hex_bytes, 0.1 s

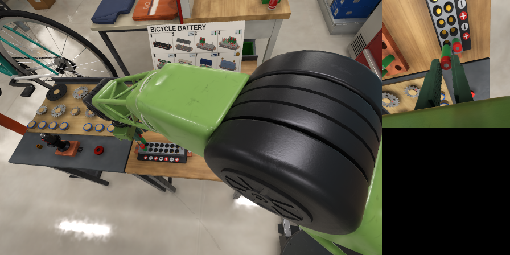R -278 611 299, 0 100 1, -11 1 -99, 17. Camera 727, -11 88 47, 99 12 0

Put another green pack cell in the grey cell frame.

801801832800800800E71
